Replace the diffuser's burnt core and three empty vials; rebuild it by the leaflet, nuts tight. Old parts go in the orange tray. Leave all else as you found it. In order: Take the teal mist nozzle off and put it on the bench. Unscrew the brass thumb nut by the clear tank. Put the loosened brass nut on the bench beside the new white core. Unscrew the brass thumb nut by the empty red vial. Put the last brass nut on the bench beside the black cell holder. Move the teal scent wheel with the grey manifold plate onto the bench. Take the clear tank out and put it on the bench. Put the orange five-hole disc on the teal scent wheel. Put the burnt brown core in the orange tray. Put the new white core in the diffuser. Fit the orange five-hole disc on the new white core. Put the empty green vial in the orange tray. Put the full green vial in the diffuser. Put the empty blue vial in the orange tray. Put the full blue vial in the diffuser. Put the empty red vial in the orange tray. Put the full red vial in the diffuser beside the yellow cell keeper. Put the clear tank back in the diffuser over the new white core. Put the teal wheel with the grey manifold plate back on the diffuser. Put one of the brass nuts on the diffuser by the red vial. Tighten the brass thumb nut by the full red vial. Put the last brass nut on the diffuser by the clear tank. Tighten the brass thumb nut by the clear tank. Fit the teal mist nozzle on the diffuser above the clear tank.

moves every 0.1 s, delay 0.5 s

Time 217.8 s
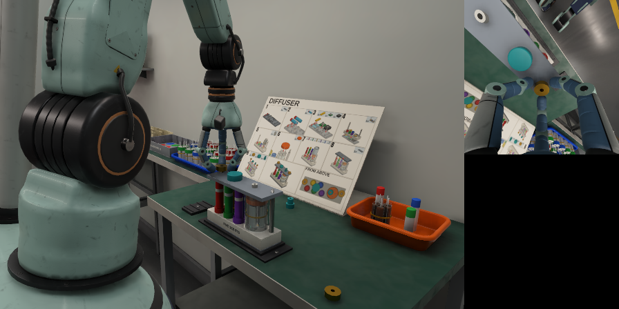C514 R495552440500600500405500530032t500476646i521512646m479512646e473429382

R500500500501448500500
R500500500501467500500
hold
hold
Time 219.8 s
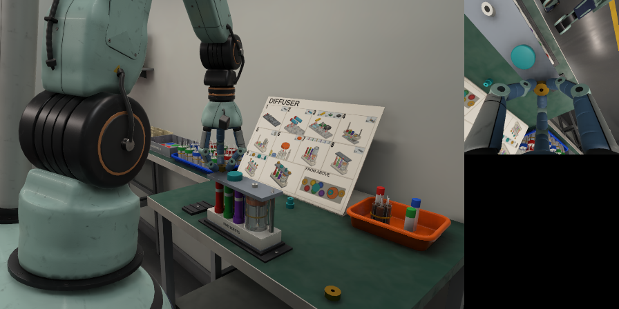C514 R495552440500600500419500558020t500482646i516508646m484510646e473429381

R501500500500556501500
R501500500500555501500
R501500500500555501500
R500500500500556500500
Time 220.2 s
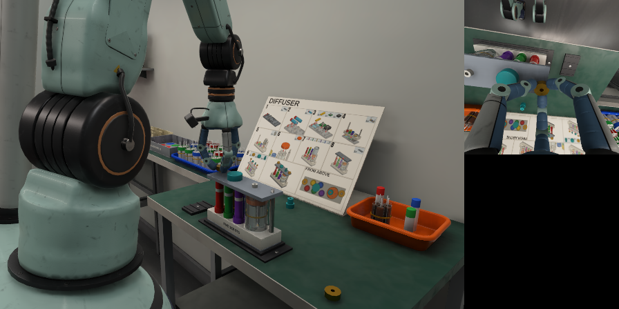C514 R495552440500600500488500599020t500482646i515508646m484510646e473429381

R500500500500556500500
R500500500500555501500
R500500499500555501500
R500500499500556500500i486495494m511491494
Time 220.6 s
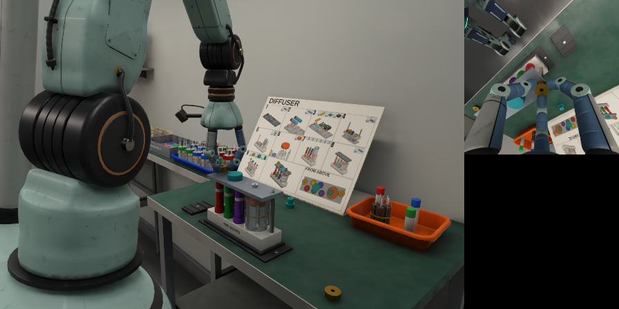C514 R495552440500600500566500575020t500482646i515508646m484510646e473429382

R500500500500555500500
R500500500500555501500
R500500499500556501500
R500500499500556500500
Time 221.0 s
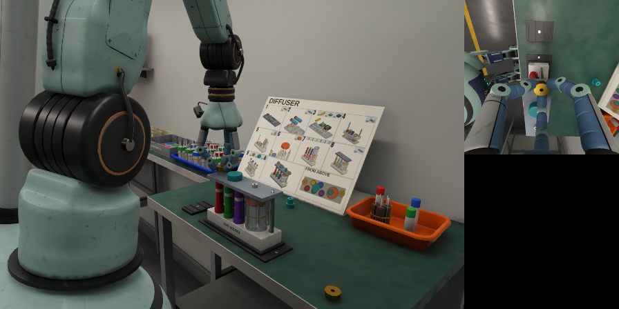C514 R495552441500600500600500501020t500482646i515508646m484510646e473429382

R500500500499556500500
R500500500499556500500
R500500500500552500500
R499500500500532500500
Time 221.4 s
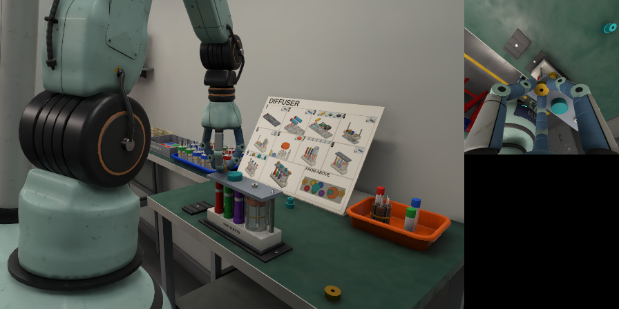C514 R495552440500600500568501427020t500482646i515509646m484509646e473429382

R499500500500512500500
hold
hold
R500500500500497500500t500507497i490495495m509493495
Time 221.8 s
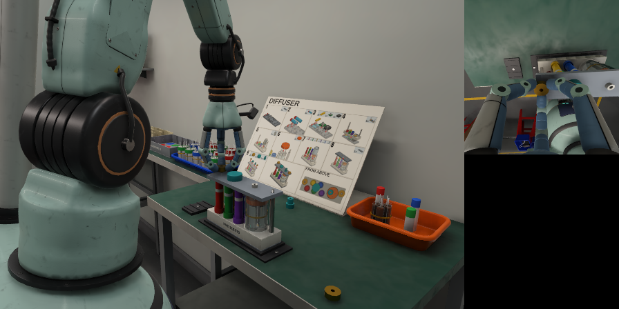C514 R496552440500600500493500400020t500482646i515509646m484509646e473429382

R500500500500491500500t500502499i497498499m503498499
R500500500500472500500t500499500i501501500m499501500
R500500500500454500500t500497500i503501500m498502500
R500500500500446500500t500496500i504502500m497503500
